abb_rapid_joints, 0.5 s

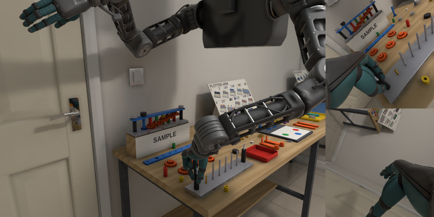R joints 63 11 -46 79 0 -80 -29, 745 -135 534, 53 -72 -44, 75 64 -15, 96, tips 15 -12 123, 21 106 124, 4 106 125, -13 107 122. L joints 26 31 -53 76 82 -69 -89, 412 131 56, -3 -1 -100, 33 94 -2, 11, tips 14 -33 124, 24 -59 126, 6 -58 124, -10 -42 58. Torso joints 634. Base. Camera 923 579 451, -62 -75 -23, -77 64 -2
T_ROB_R: MoveAbsJ [63.1,10.6,-45.6,79.3,-0.3,-79.6,-29.3], vmax, fine, tool0;
T_ROB_R: g_MoveTo 96.0;
T_ROB_R: Set_thumb [15.0,-12.0,123.1];
T_ROB_R: Set_index [21.1,105.6,124.2];
T_ROB_R: Set_middle [3.9,106.3,125.3];
T_ROB_R: Set_ring [-12.5,106.7,121.6];
T_ROB_L: MoveAbsJ [26.1,31.1,-53.4,75.5,81.8,-68.7,-88.7], vmax, fine, tool0;
T_ROB_L: g_MoveTo 10.5;
T_ROB_L: Set_thumb [14.3,-33.2,124.0];
T_ROB_L: Set_index [23.6,-59.3,125.7];
T_ROB_L: Set_middle [6.1,-58.2,124.4];
T_ROB_L: Set_ring [-10.0,-42.0,58.3];
Set_torso [634.3];
Set_base [0.0,0.0,0.0];

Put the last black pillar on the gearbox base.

T_ROB_L: MoveAbsJ [26.1,31.1,-53.4,75.6,81.8,-68.6,-88.6], vmax, fine, tool0;
T_ROB_L: g_MoveTo 12.9;
T_ROB_L: Set_thumb [14.2,-31.0,124.1];
T_ROB_L: Set_index [23.8,-61.4,125.6];
T_ROB_L: Set_middle [6.1,-60.2,124.4];
T_ROB_L: Set_ring [-10.0,-42.1,58.3];
Set_base [-0.1,0.0,0.0];
